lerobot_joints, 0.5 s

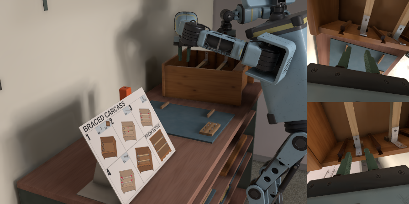R joints 137 59 -115 103 -78 88 -59, 473 -352 219, 1 -5 -100, 98 19 0, 34. L joints 123 13 -96 74 -78 95 -21, 541 58 241, 0 7 -100, -99 -15 -1, 34. Torso joints 464. Base. Camera -406 1765 750, 52 -77 -36, -83 -55 -2
{"right_j1.pos": 137.5, "right_j2.pos": 58.7, "right_j3.pos": -114.5, "right_j4.pos": 103.3, "right_j5.pos": -78.4, "right_j6.pos": 88.5, "right_j7.pos": -59.5, "right_grip.pos": 31, "left_j1.pos": 123.4, "left_j2.pos": 12.9, "left_j3.pos": -95.7, "left_j4.pos": 73.8, "left_j5.pos": -77.8, "left_j6.pos": 95.1, "left_j7.pos": -21.0, "left_grip.pos": 31, "t1.pos": 464.5, "forward.pos": 0.0, "left.pos": 0.0, "turn_left.pos": 0.0}

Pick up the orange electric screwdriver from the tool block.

{"right_j1.pos": 137.7, "right_j2.pos": 58.7, "right_j3.pos": -114.4, "right_j4.pos": 103.4, "right_j5.pos": -78.4, "right_j6.pos": 88.6, "right_j7.pos": -59.4, "right_grip.pos": 31, "left_j1.pos": 128.2, "left_j2.pos": 29.9, "left_j3.pos": -97.7, "left_j4.pos": 81.2, "left_j5.pos": -78.6, "left_j6.pos": 101.4, "left_j7.pos": -31.1, "left_grip.pos": 68, "t1.pos": 463.7, "forward.pos": 0.0, "left.pos": 0.1, "turn_left.pos": 0.0}
